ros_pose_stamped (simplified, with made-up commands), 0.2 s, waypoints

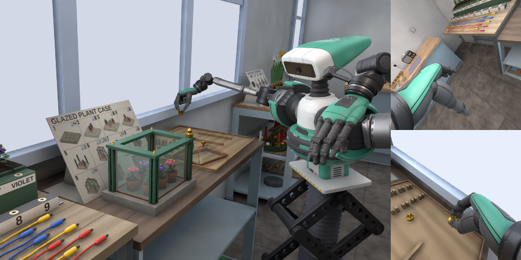R 457 -669 150, 24 28 -93, 93 -34 14, 7, tips 14 34 124, 24 57 126, 6 57 124, -10 43 56, -22 41 51. L 300 484 302, 0 1 -100, -91 -42 0, 96, tips 15 12 123, 21 -106 124, 4 -106 125, -13 -107 122, -28 -104 102. Base. Camera 753 1175 550, -19 -94 -26, -98 19 5
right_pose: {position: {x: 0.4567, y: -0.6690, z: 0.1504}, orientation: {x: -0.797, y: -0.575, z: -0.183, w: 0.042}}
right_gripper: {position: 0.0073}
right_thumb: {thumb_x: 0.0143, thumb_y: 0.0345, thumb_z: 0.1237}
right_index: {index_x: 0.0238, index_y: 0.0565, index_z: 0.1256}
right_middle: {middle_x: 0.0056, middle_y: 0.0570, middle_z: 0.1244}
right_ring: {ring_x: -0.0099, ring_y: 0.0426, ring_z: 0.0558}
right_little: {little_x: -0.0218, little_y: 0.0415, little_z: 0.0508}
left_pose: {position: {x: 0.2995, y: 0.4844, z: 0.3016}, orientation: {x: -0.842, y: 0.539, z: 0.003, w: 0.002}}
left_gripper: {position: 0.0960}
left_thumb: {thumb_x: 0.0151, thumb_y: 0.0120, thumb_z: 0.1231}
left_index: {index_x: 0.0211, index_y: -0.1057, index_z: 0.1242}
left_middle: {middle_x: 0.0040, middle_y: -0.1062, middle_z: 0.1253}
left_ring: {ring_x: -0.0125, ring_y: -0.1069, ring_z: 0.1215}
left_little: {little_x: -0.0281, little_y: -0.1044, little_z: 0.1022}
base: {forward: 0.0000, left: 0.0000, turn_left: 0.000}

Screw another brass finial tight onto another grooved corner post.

right_pose: {position: {x: 0.4559, y: -0.6689, z: 0.1429}, orientation: {x: -0.797, y: -0.573, z: -0.185, w: 0.042}}
right_gripper: {position: 0.0000}
right_thumb: {thumb_x: 0.0156, thumb_y: 0.0442, thumb_z: 0.1208}
right_index: {index_x: 0.0223, index_y: 0.0505, index_z: 0.1232}
right_middle: {middle_x: 0.0056, middle_y: 0.0540, middle_z: 0.1234}
right_ring: {ring_x: -0.0101, ring_y: 0.0424, ring_z: 0.0558}
right_little: {little_x: -0.0214, little_y: 0.0413, little_z: 0.0510}
left_pose: {position: {x: 0.2995, y: 0.4845, z: 0.3016}, orientation: {x: -0.842, y: 0.539, z: 0.003, w: 0.002}}
